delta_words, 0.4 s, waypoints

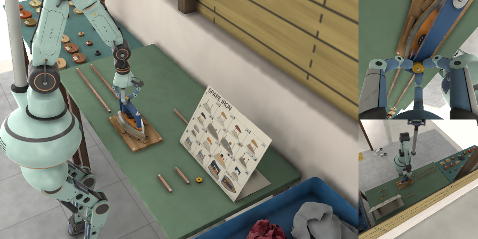R -237 1120 1516, 0 100 0, -89 0 -45, 24, tips 0 -20 132, 18 9 133, -17 11 133. Base. Camera 1246, 0 63 78, 100 0 0

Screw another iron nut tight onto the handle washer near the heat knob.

R right 0 ccw 42 open 4t500498500i501501500m498501500 B500500500
